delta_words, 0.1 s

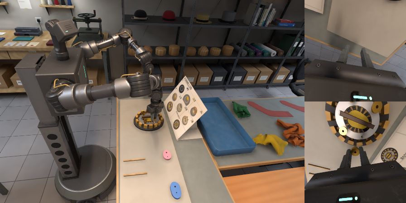R 67 782 835, 0 100 0, 73 0 68, 24. L 4 778 1169, 0 100 0, -93 0 -37, 35. Base. Camera 904, 4 61 79, 100 -7 0

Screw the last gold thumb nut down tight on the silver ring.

R right 9 down 2 away 29 ccw 17 close 8 L right 0 B500500500
